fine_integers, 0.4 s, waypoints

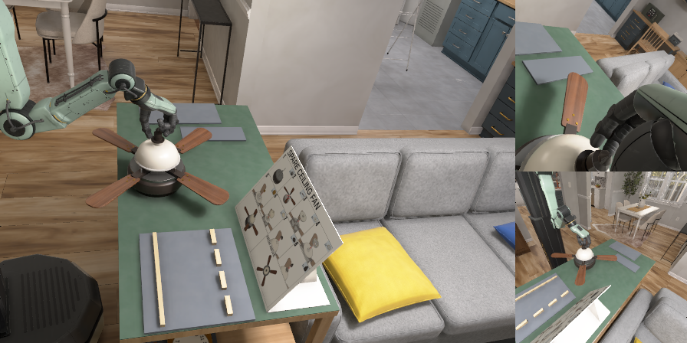R 498 -77 213, 0 -1 -100, 97 23 0, 34, tips 20 30 149, 31 83 150, 8 82 150, -13 48 80. Base. Camera 172 -1248 1014, 43 68 -60, 89 -42 16
49754,-7718,21305,19444,24629,-132,3394,1959,2963,14880,3103,8289,14994,839,8245,15017,-1337,4846,7967,0,0,0

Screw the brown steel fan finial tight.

49914,-7726,21360,11416,29258,-85,3377,1969,2997,14826,3059,8346,14932,840,8237,15021,-1337,4864,7923,6,1,3
